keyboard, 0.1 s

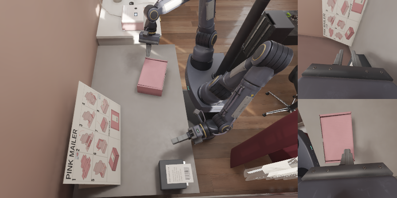R 2 717 734, -7 94 -34, -98 0 20, 0. L 122 741 219, -92 26 -29, 22 96 19, 26. Base. Camera 878, 1 86 51, 100 -1 0

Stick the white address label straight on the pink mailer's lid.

L> d18 r2 s15 k3 q1 j1
